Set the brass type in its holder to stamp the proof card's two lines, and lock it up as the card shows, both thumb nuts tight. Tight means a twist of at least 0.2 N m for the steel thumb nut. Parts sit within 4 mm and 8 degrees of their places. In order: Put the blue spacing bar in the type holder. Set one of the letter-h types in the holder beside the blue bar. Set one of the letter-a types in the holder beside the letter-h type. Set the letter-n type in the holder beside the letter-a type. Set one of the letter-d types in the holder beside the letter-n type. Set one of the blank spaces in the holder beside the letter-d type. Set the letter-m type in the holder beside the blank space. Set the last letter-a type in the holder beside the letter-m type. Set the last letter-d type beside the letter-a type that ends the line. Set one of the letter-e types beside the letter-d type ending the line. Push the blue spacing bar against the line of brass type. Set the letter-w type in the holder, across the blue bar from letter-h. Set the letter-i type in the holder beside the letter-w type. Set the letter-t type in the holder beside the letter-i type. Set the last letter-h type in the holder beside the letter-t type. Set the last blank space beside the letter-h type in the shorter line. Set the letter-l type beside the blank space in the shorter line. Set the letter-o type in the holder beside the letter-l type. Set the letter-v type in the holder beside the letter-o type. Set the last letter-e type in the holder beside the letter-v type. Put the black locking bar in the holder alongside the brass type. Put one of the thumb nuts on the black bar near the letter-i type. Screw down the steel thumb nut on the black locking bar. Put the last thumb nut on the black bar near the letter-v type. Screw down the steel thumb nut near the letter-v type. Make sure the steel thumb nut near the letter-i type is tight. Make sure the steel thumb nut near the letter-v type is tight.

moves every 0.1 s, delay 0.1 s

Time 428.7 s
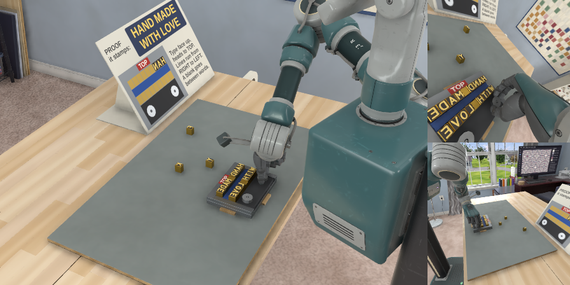C535 R529708512500600505514495599020t516529625i524564625m506564626r491540566l479539559e560616542

Ri500495500
Rt500509498i500496499m500495498
Rt502523493i498490497m500489496r499501498l500500498
Rt503529489i498488495m500486494r500500497
R500500498500501500500i498487495l501500497
R500500498500508500500t503528489m499486494r500500497
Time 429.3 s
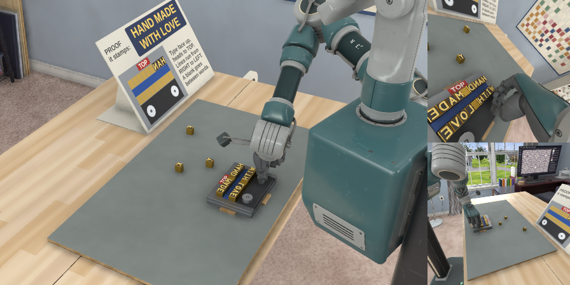C535 R529709512500600505514495599016t515531624i524561626m506563625r490540564l479539558e560616542

R500500497500516500500i497486495m499485494r500500497l501501498
R499500497500520500500t503528489m499484493l501501498
R499500497500520500500t505531487i496485494m499482492r500500497l500500498
R500500497500518500500t507534484i496483493m499479490l500500498
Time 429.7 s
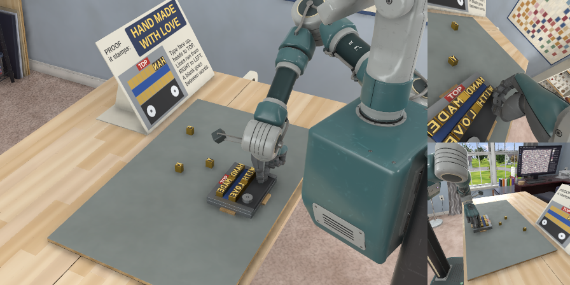C535 R529709512501600504532495595015t513532624i524560625m507564626r490540561l479540555e559619542

R500500497500516500500t509535484r500501497l500500498
R501500497500515500500i497483493m498478489l500501498
R501500497500514500500t512535484
R501500497499513500500t513535484m495477489r499501499l500501499
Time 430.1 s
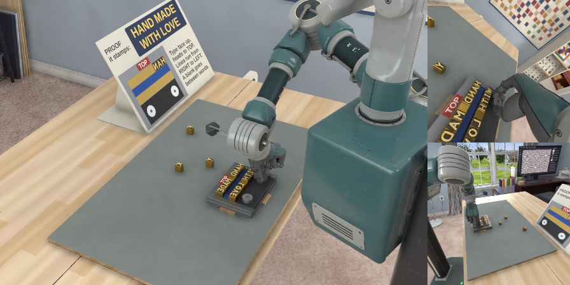C535 R528709512502600504553495585015t509532624i524559625m510566626r491541558l479540553e558621542

R501500497499512500500
R501500498500512500500t515534484r499501499l500501499
R501500498500511500500i496483493m505482492r500501499
R501499498500511500500
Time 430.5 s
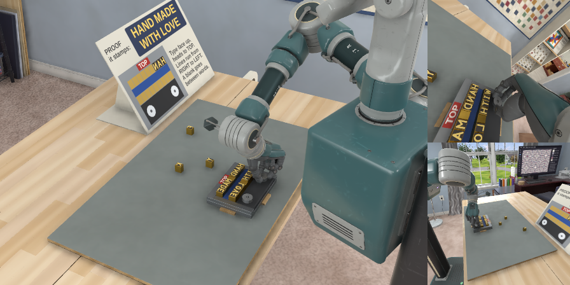C535 R528709512503600504566496575012t510533624i525559625m499561625r490541557l478541552e558623542

R501499498500511500500
R500500499500510500500i494482492m501480490r500501499
R499500499500510500500
R500500499500511500500t515534483i494481491m499479489
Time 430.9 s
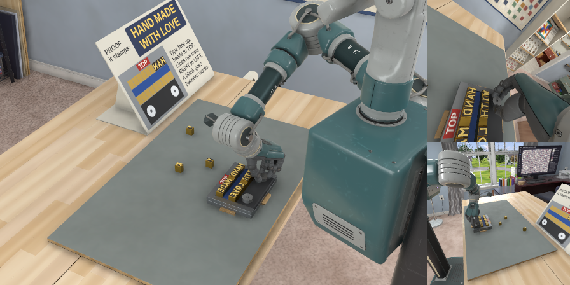C535 R529709512503600503576496565013t510533624i527559625m506564626r490542556l478542551e558624542

R500500498500511500500
R500500498500510500500t518534484
R500499499500508500500
R500499499500505500500
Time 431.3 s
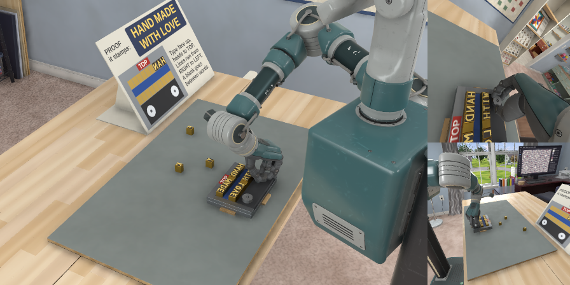C535 R529709512504600503584495554011t509534623i528557624m503563626r490543556l478542551e559625543

R500500498500501500500t519534483i492482492
R501499499500491500500e499494499
R502499499500483500500t515527489i495484493m502483492
R503499497500486500500t506510497i502492497m502494498
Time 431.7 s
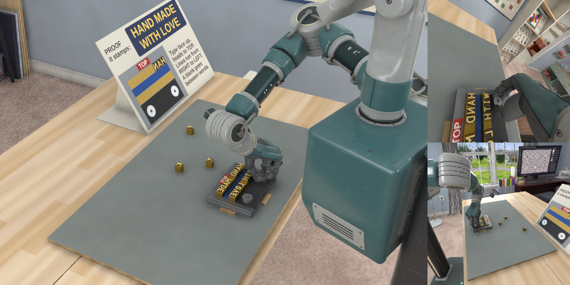C535 R528709513504600503583495555013t510533624i523560625m502563626r490543556l478542551e559625543

R503499498500494500500t498501499i505498499m501501500
R501500500t496500499i501499499m500503500
Rt496500499i500501499m499504500
Rt498500499m499504500
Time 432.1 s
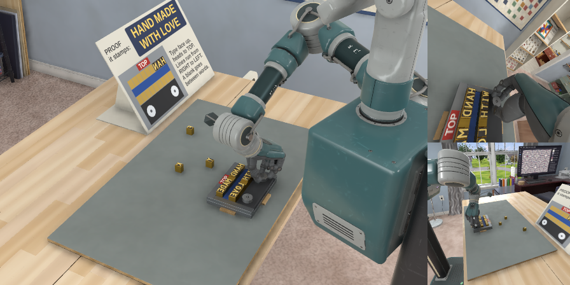C535 R529709512503600503575496566016t511530624i528559625m503563625r490543556l478542551e559623543

Rt500496500i500507500m500506500r500499501l500499501
Rt503495500i499508501m502505500r500499502
Rt504495501i498507501m503502500r500499505l501498505
Rt504498501i497503501m503499500r500499504l500499503
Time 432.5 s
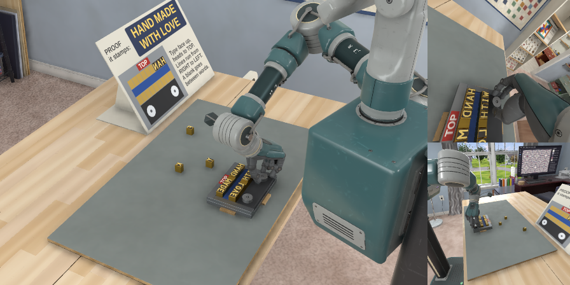C535 R529709512504600503575495565023t510528624i528563624m502568625r490542556l478541551e559623543

R499499498500497500500r500499507l500500504
R500499498500480500500t501501500i498500500m501499500l500499504
R500499498500461501500r500499505l501499504
R501499498500451501500r500500502
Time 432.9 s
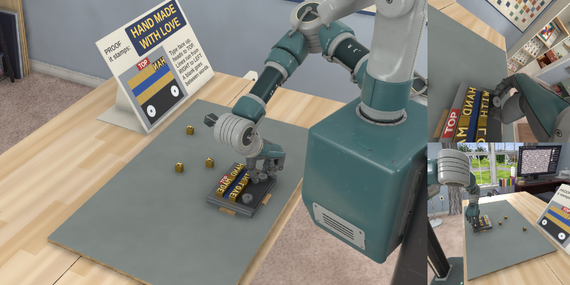C535 R529709512503600503568496573029t514525625i524568625m506568625r490540564l478540556e558622542

R501498498501453500500r500500501
R501499498501470500500l500500501
R500499498500488500500
hold
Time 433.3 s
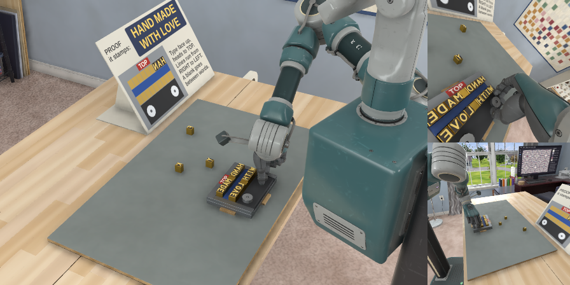C535 R530708512500600505515495599028t515525624i524568625m506568625r490540566l479539559e561618543

hold
R500500498
R500501498t500503500i500498500m500497500
Rt500505500i500496500m500495500
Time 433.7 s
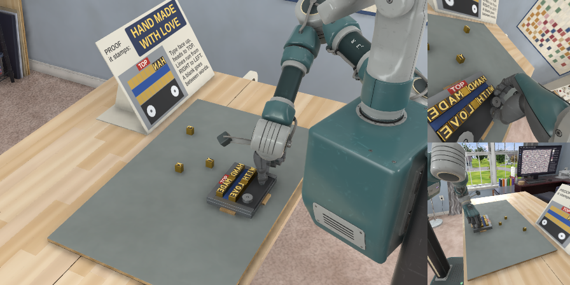C535 R529708512500600504514496599028t515525624i524568625m506568625r490540566l479539560e561617543

Ri500496500m500495500
Rt500504500i500495500m500495500
Rt500499500i500495500m500499500
Rt501506498i499498499m500497498
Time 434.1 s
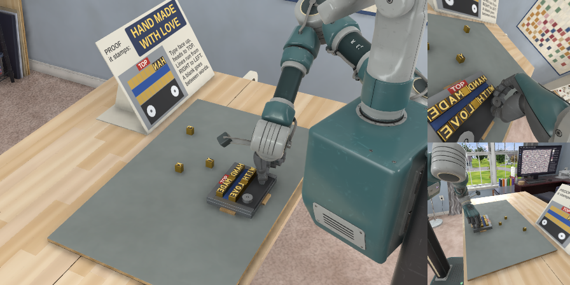C535 R529709512500600504514496599020t514528625i524563626m506564626r490540566l479539560e561618543

Rt502518494i499493497m500491496r500500498l500500498
Rt503524492i498490496m500489495r500500497l501500497
R500499499500501501500
R499500498500508501500r500500497l501501497
R499500498500516500500t503522492i498489496m499489495r500500497e494504497
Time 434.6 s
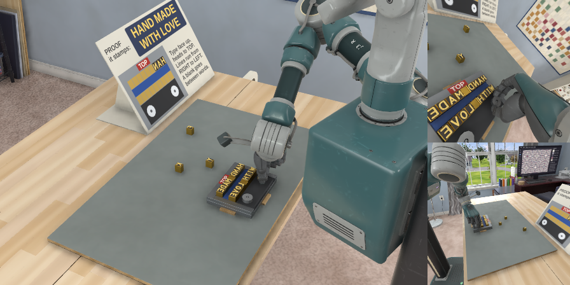C535 R529709512500600504515496599017t514531624i524563625m506563625r490540563l479539557e561618543

R499500498500521499500t504523492l500500498
R499500498500521500500t506525490i498488496m499486494r500500497l500500498
R500500498500518500500t508528488i498487495m500484493l500500498
R500500498500516500500t509529488i498486495r500501497l500501498
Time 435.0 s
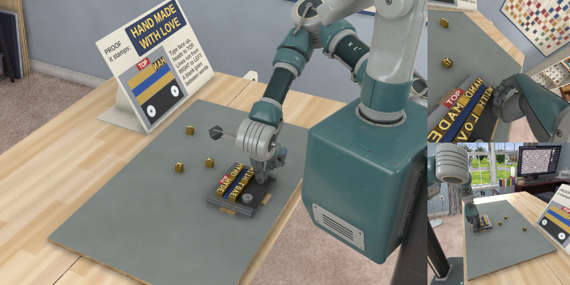C535 R529709512501600504542496591016t511532623i524562624m506564625r490540560l479540554e559620542

R501500498500514500500m499482492l500501498
R501500497500513500500t506528489i498488496
R501500497500513499500r499501498l500501499
R501500497500512499500
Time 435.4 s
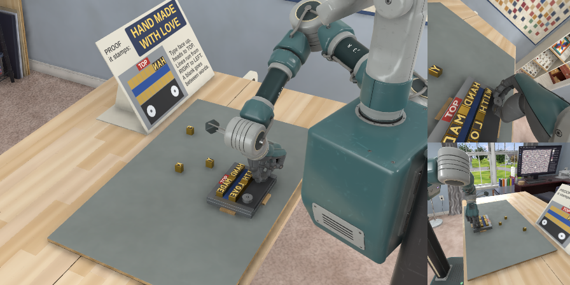C535 R528709512502600504558496581015t513533623i524560624m505565626r491541557l479541552e558622542

R501500497500511500500
R502500497500511500500t509527488i497490496m500480490r500502499l500501499
R502500497499511500500
R501500497499511500500
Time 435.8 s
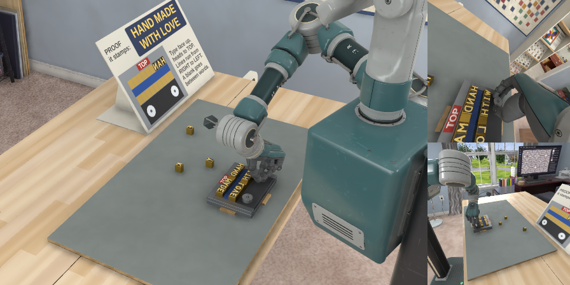C535 R528709512502600504570496571015t511533623i524559624m506566626r490543556l478542551e558623542

R501500497500510500500
R502500497500510500500t512527488m499478490
R502500497500511500500
R501500497499511500500
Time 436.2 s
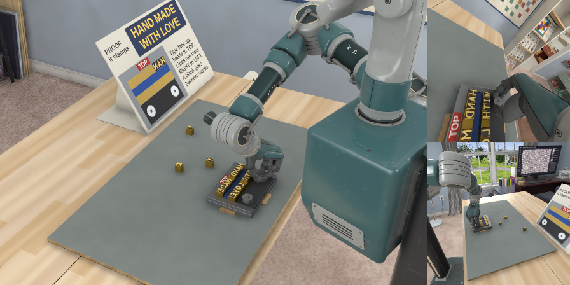C535 R528709513503600503579496561015t510533623i524559624m507567626r490543556l478542551e558624543

R501500497499510500500
R501500496500508500500t514528489
R501500496500506500500
R502500496500501500500t516528488
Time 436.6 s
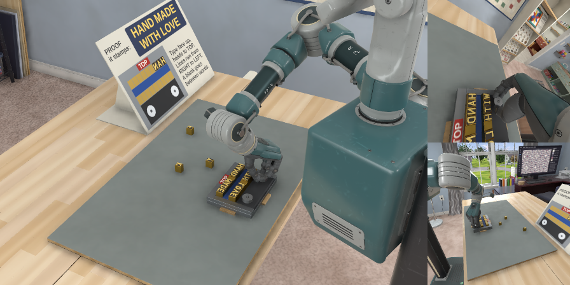C535 R528709513503600503585496552015t509533623i524559624m507567626r490543556l478542551e559625543

R503500497499491500500
R503499497500482499500t513521492i498493497m498483492
R503499498500485499500t504508498i499497499m499494498
Rt497500500i500499500m501501500
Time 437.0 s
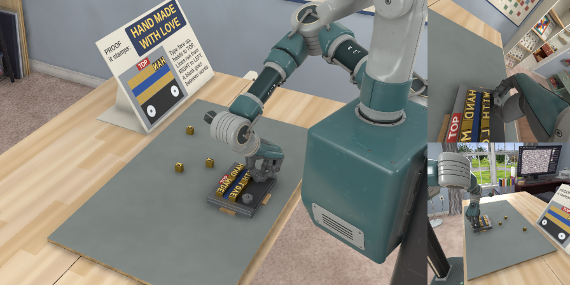C535 R529709512503600503577496564015t513532623i524560624m506566626r490543556l478542551e559625543

Rt497499500i500501500m501502501
Rt498499499m501503500
R502500498500500500500t499499499i500502500m500503500
Rt499498499i499503500m500504500
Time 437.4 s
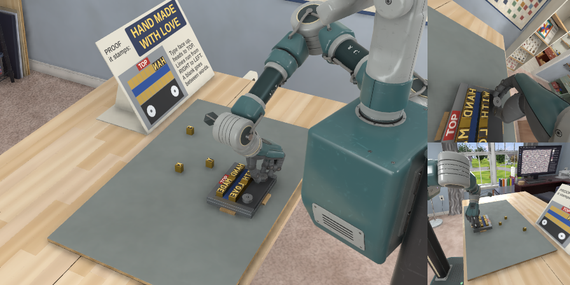C535 R529709513503600503575496566021t510529623i525562624m507568626r490543556l478542551e559624543

Rt499498500i499504500m500501500
R500499498500497500500t499498500
R500499498500480500500t500499500
R500499498500462500500t503498500r500498504l500498503e500486498
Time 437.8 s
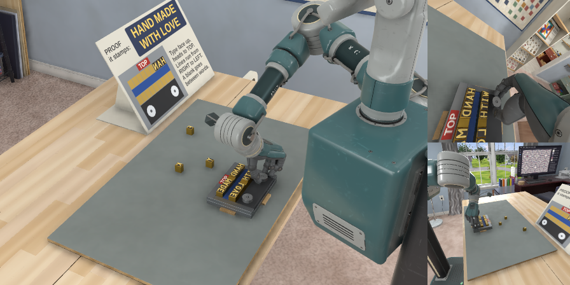C535 R529709512503600503573496568026t509527623i524566624m507570626r490543556l478542551e559624543

R500499498501451500500t504498501i500501501m499499500l501497505
R501498498501453500500t504499501i500502501m499499499r500498507l501498506
R501499498500469500500t503499501r500500504
Rm500499499r500500502l500500503
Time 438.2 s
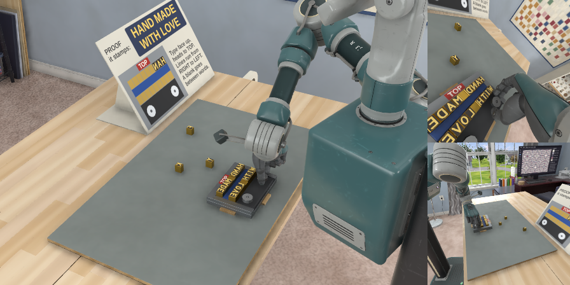C535 R530708512500600505518495598028t513525624i524567625m506569626r490541561l479540556e560618542

Rr500500502
Rl500500502
R500498498r500500502
R500492498r500500502
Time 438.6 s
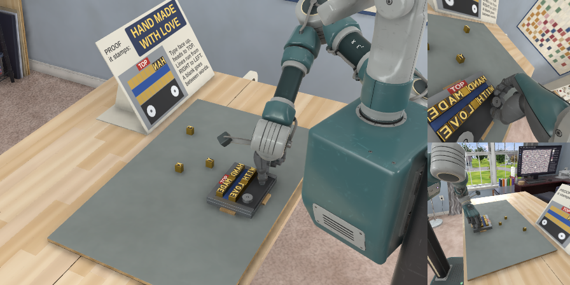C535 R529708512500600504514496599028t514525624i524568625m506569625r490541564l478540558e561617543

R499486497
R494487488499500500500r500499501l501499501
R488493476498500500500r500499501
R480498463497500501500
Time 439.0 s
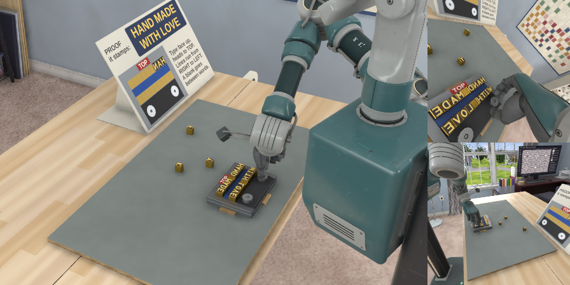C535 R528704509500600503514497599028t514525624i524568625m506569625r490541566l479539560e561615542

R476500457496500501500
R480503462496500500500e469507482
R487504474497500500500
R494503487
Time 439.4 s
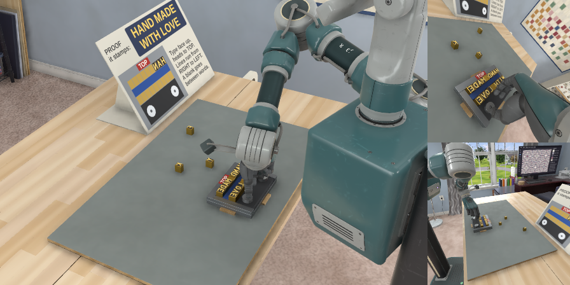C535 R520705494500600498514502599028t514525624i524568625m506569625r490540566l479539560e548618535

R499501495
hold
hold
R500504498
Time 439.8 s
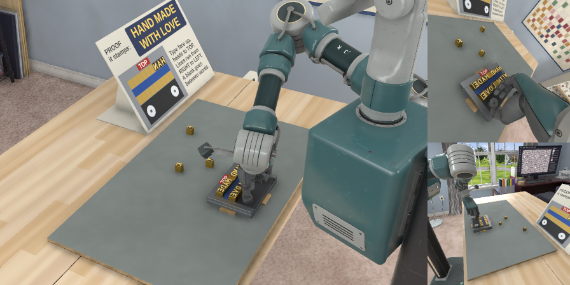C535 R519705492499600497514503599028t514525624i524568625m506569625r490540566l479539560e545619533

R500508498
R500509499501500501500
R500507499t501502500i500497500m500498500
Rt501505500i500495500m500496500
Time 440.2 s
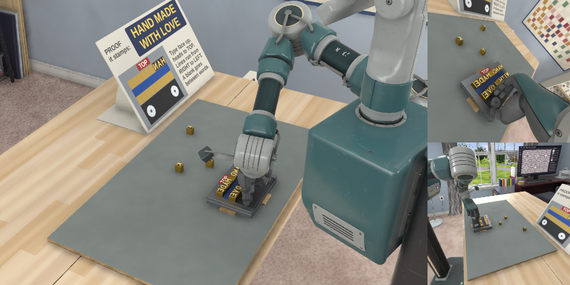C535 R519708492498600498514502599028t514525624i524568625m506569625r490540566l479539560e544621533

Ri500495500m500496500
Rt500504500i500495500m500496500
Rt500499500i500495500m500496500
Rt500501500i500499500m500499500
